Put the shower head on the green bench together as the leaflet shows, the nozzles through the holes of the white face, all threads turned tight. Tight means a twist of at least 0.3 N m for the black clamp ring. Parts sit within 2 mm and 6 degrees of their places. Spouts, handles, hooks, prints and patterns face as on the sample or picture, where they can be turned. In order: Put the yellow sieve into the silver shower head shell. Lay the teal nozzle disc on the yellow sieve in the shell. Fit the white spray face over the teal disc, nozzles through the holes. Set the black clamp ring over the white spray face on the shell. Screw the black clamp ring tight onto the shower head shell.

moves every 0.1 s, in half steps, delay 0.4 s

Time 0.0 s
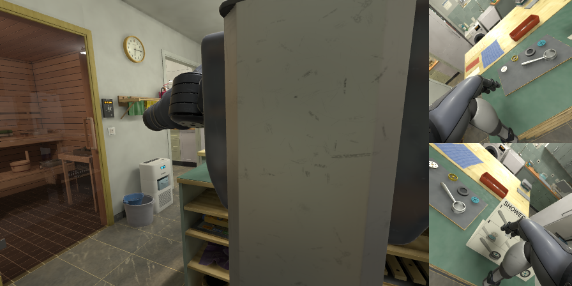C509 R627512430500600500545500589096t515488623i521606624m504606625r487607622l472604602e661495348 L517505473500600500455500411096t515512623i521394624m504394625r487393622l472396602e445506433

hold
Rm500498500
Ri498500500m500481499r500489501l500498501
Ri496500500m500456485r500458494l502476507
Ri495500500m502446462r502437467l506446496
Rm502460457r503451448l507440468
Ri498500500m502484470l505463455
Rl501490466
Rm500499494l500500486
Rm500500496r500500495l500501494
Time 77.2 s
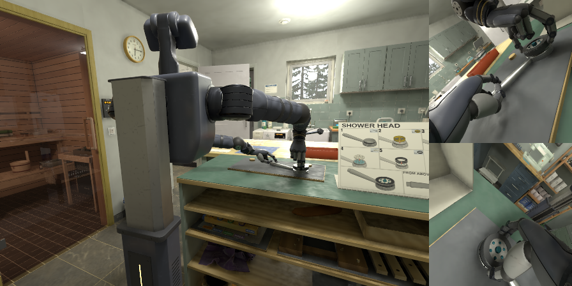C509 R608574499500600500459500409069t514505624i524589625m506589626r490543556l478542551e583507457 L570582527535593511412536471000t533422595i529390621m505460564r490462559l478463555e453532512

R500500500500398500500i500502500r500499504l500499504
R500502500500398500500r500497504
R500500500500398500500r500498504l501498504
R500500500499396502500
R500502500499396502500l501499503e524474437
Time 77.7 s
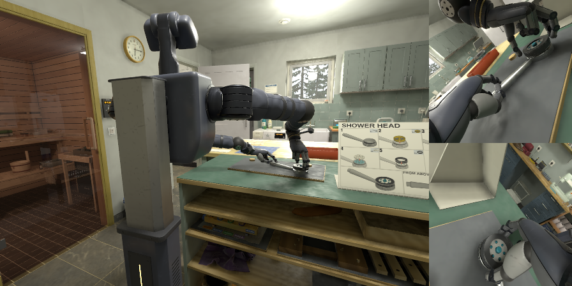C509 R608574499500600500510500400081t514498624i524594626m506595626r490542558l478541552e587503452 L571582527535593511412536471000t533422595i528391622m505460564r490462559l478463555e453532512

R499502502500398500500r500500502
R499500502500398500500l500500502 Li500509503
R500500500500396500500r500501501l500500501
R500502500500396500500
R500502500501398503500
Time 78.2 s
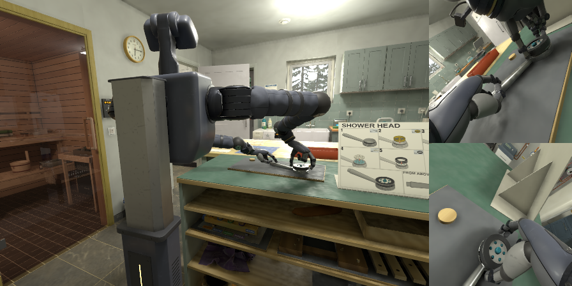C509 R609574499500600500588500453081t515498624i524595626m506595626r490540564l479539558e594497437 L570582527535593511412536471000t533422595i528390621m505460564r490462559l478463555e453532512

R502500501501402503500e500500416
R502500501502406501500
R502502501502420501500
R504502501500440500500
R504500501500464500500
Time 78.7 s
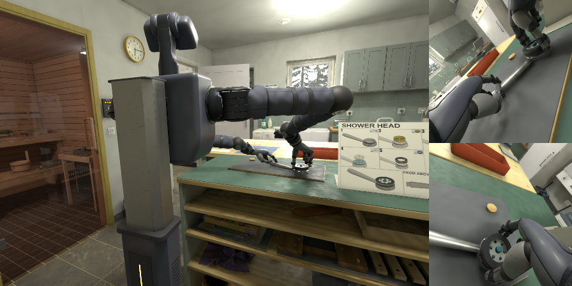C509 R608574499500600499588500547081t515498624i524595626m506595626r490540566l478539560e597496413 L570582527535593511412536471000t533422595i529390621m505460564r490462559l478463555e453532513

hold
R502500501
Li500509502
Rt500503500i500498500m501498500
Rt500511500i500490500m501490500
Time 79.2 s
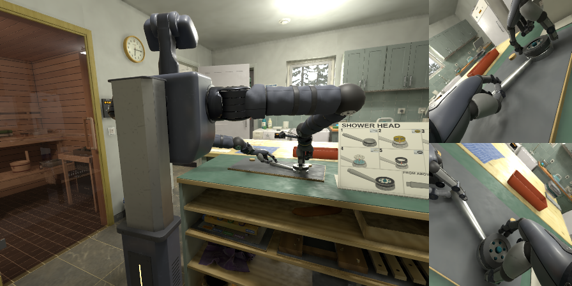C509 R608574499501600500542500591081t515498624i524595626m506595626r490540566l478539560e597496402 L570582527535593511412536471000t533422595i529390622m505460564r490462559l478463555e453532512

R500500500500502500500t500512500i500489500m500489500 Li499509503
R500500500500518500500t500512500i500489500m500488500
R500502500500540500500t500506500i500499500m500498499
R500502500500566500500t501514500i499496500m500495499r500500498l501501498
R502500501500586500500t502523499i499492500m499491498r500500497 Li499509503
R501500503500598500500t502523499i499490500m499489499r500500497l501500497
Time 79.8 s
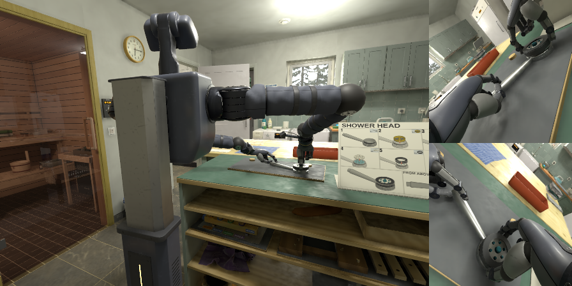C509 R608574499500600500542500591069t515504624i524589626m507588626r490540566l478539560e597496402 L570582527535593511412536471000t533422595i529390621m505460564r490462559l478463555e453532512

R501500503500602500500t502524498i499488500m499488498r500500497l500500498
R501500503500604500500t502523498r500500497l500500498
R501500503498604499500r500500497l500500498e489504594
R501500503498604499500r500500497l501501498e483498599
R502500501498604499500
